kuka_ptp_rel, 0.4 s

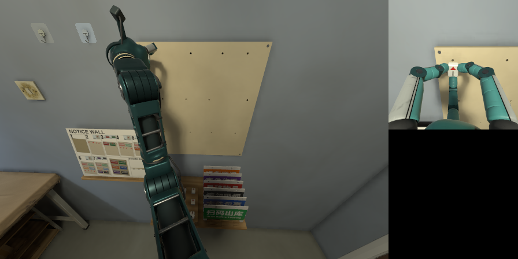R joints -111 75 101 10 -66 112, -92 599 705, 11 99 4, 86 -8 -50, 20, tips 0 -19 152, 16 9 151, -16 9 152. Torso joints 594. Base. Head 86 33. Camera 36 89 734, 6 84 -54, 100 -7 0

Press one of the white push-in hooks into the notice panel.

PTP_REL {A1 1.19, A2 1.44, A3 -4.97, A4 1.90, A5 2.20, A6 -1.90}
GRIP(4.9)
